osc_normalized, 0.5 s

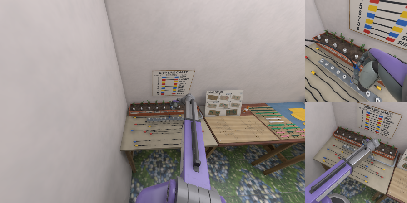R 715 -197 174, -13 49 -86, 99 3 -14, 0, tips 17 38 104, 19 60 103, 7 33 70, -8 29 63, -17 31 56. Base. Camera 39 151 893, 74 -17 -65, -23 -97 0

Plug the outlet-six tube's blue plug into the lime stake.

[0.520, 0.523, -0.111, 0.496, 0.054, 0.001, 1.00, 0.000, 0.000, 0.000, 0.000, 0.000, 0.000, 0.000, 0.000, 0.000, 0.000, 0.000, 0.000, 0.000, 0.000, 0.000, 0.000, 0.000, 0.000]
